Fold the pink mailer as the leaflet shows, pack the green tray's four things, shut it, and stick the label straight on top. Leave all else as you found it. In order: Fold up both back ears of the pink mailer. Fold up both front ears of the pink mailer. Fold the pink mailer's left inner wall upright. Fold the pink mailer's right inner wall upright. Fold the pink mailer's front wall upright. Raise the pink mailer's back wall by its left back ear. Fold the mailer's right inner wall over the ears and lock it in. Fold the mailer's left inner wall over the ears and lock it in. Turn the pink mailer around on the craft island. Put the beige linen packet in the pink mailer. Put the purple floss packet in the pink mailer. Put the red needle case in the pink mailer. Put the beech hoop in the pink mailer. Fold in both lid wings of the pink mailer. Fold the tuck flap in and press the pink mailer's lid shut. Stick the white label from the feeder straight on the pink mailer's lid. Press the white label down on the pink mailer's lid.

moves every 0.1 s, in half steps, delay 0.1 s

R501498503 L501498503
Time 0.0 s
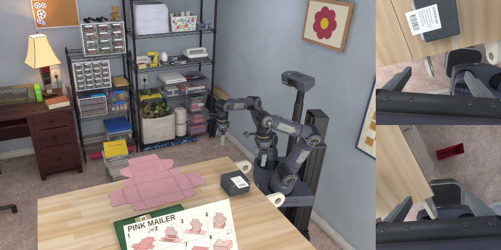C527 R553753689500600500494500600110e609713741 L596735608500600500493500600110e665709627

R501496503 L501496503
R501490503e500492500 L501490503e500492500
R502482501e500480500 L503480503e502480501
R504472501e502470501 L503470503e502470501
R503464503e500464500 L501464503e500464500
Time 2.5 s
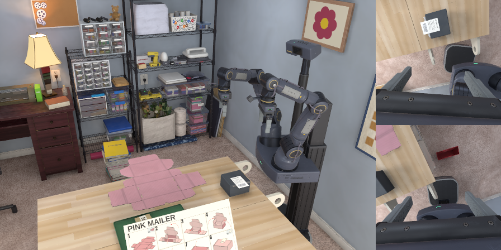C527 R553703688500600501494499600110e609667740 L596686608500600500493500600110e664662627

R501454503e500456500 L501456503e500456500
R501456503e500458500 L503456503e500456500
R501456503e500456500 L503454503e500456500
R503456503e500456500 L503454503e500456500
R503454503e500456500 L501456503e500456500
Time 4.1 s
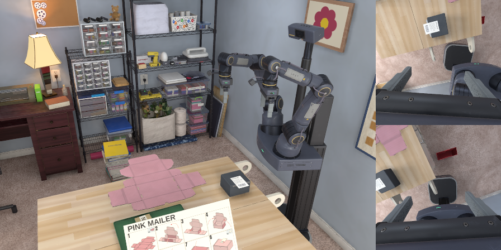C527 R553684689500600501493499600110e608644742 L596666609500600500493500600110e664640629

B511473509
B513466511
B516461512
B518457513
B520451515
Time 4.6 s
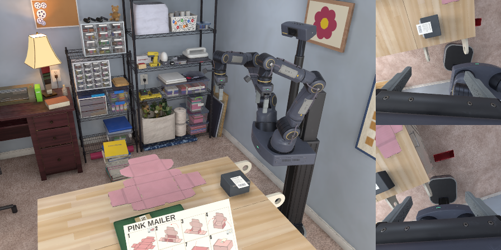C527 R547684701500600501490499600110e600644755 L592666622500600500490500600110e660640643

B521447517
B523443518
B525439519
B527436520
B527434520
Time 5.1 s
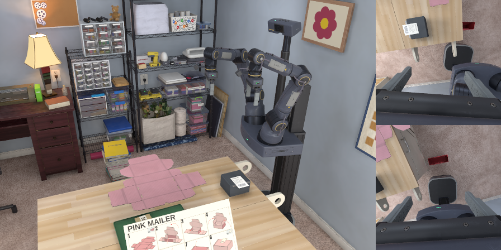C527 R534684720500600501484499599110e583644778 L584666644500600500484500599110e650640670

B528430522
B528431522
B529430522
B530429522
L501498503 B530428522
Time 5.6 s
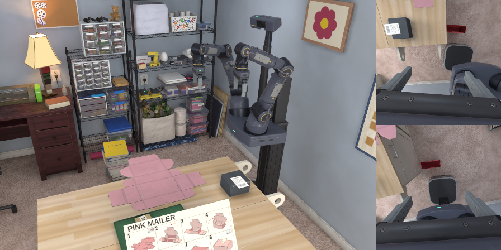C527 R515684744500600501476499597110e561644805 L571666672500600500476500597110e635640703

B528431522
B528433521
B527435520
B526438519
B524441519
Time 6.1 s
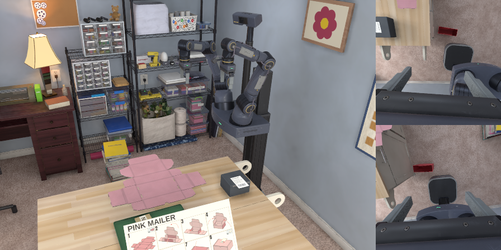C527 R494684767500600500469500595110e535644832 L556666700500600500469500595110e618640736

B523443518
B521448516
B520452515
B517458513
B514464511
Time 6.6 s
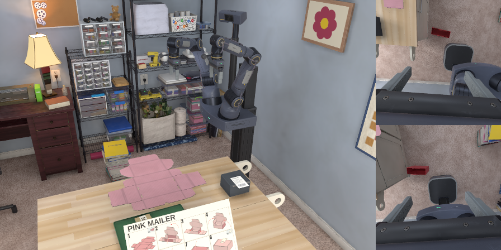C527 R477684784500600500463500593110e514644851 L542666721500600500463500593110e602640760

B512470510
R504498499 B510475508
B508481506
B505487504
B502494502
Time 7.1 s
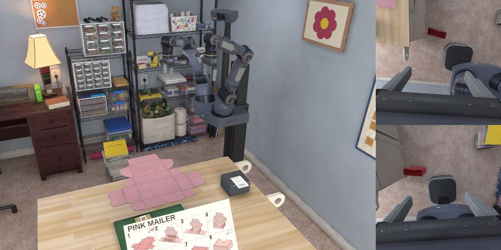C527 R467684793500600500460500592110e502644860 L535666732500600500460500592110e593640773

B503497503
B507495507
B514490514
B521485521
B528481528
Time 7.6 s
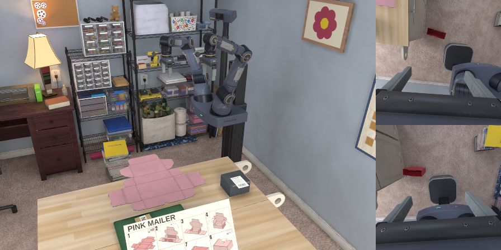C527 R465683792500600501458499591110e497644861 L534666732500600500458500591110e590640775

B534477534
B540473540
B545470546
B550467551
B554465554
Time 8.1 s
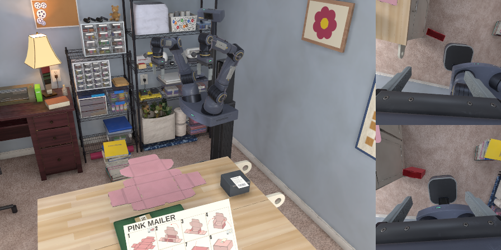C527 R450683783500600500446499584110e473644855 L526666733500600500446500584110e577640783

B557463557
B560461560
B561460561
B562460562
B562460561
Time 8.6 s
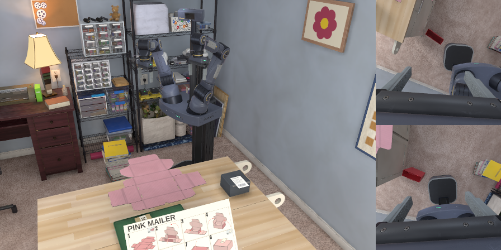C527 R430684764500600500430499571110e438644840 L515666732500600500430500571110e554640791

B561461560
B560462559
B556464556
B554464555
B549467550
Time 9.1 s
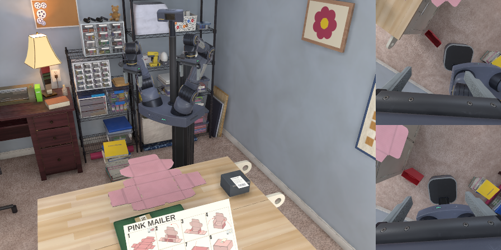C527 R414684741500600500416499554110e405644817 L504666727500600500416500554110e530640794

B544471544
B539474539
B533478533
B526482527
B520486521
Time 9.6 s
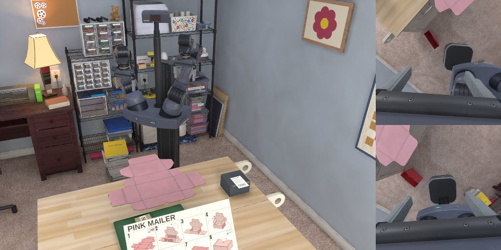C527 R406684722500600500409500541110e386644796 L497666723500600500409500541110e512640793

B513491513
B507496506
B505498505
B510497512
B520494523
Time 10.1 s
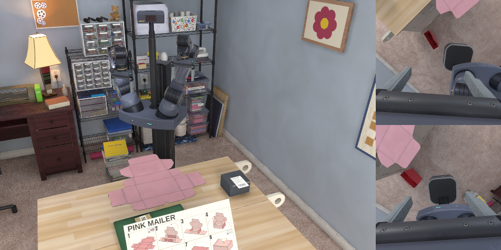C527 R404683717500600500407499536110e380644789 L495666722500600500407500536110e507640792

B531491534
B539489543
B548488553
B554487560
B560485568
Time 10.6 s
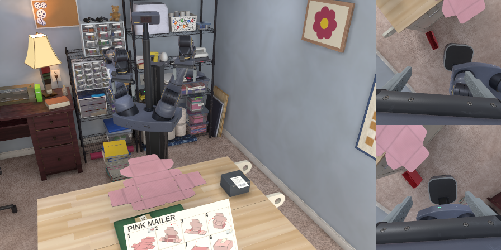C527 R408684699500600500403500524110e376644768 L498666716500600500403500524110e500640787

B565484573
B569484576
B571484578
B571484579
B568484576
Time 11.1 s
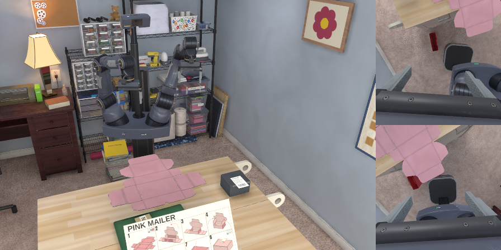C527 R424683667500600500400500498110e374644724 L506666706500600500400500498110e490640775

B565484573
B564484571
B557486564
B550488556
B544489549
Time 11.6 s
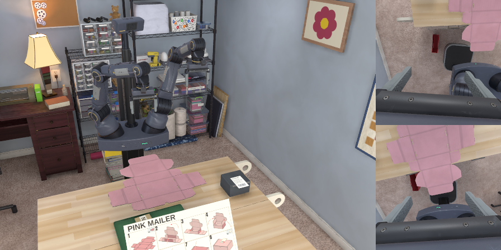C527 R447684639499600500404500472110e384644683 L516666698500600500404500472110e483640762

B535490539
B524493527
B515495518
B507498508
hold
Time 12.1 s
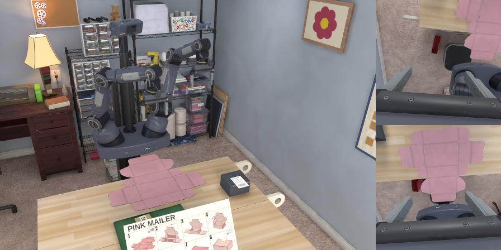C527 R461684628499600500408499460110e393644663 L522666696500600500408500460110e480640755

hold
hold
hold
hold
hold
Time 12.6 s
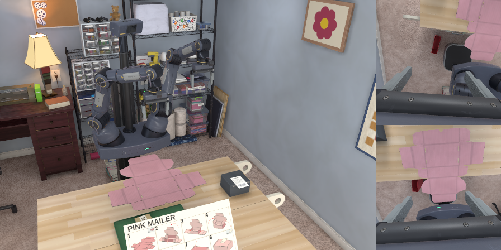C527 R461684628499600500408499460110e393644663 L522666696500600500408500460110e481640754

R494502500500500500460 L496502499500500500460
R482522496500500500460 L494526485500500500460
R468546489500500500460 L493556470500500500460
R456566481 L491580459
R448574478501502498460 L489592452498500499460
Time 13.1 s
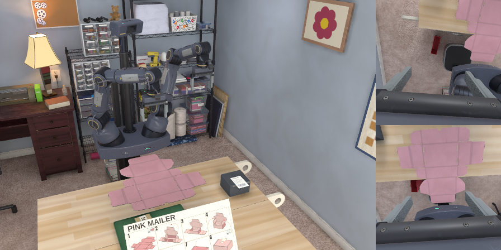C527 R458688627499600500409499460107e390643663 L522672693499600500408500460108e481640754

R446578480501502498460 L488596449498502499460
R446582480500500500460 L486600447500502500460
R446582480500500500460 L484600446500500500460
R448578478498500499460 L482596447498500499467
R446580480498502499464 L479596449
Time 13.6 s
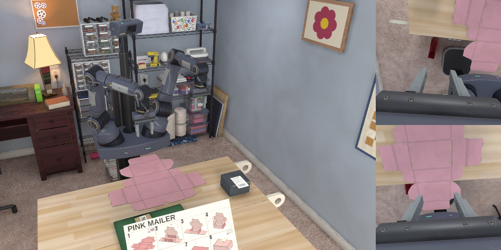C527 R445709622500600500408500460057e379641661 L519697679499600501408500460039e484639749

R446580480 L477596448
R448580480 L475596447
R448580478 L475596447
R448580478 L475594449499502497500
R448578480 L472594451
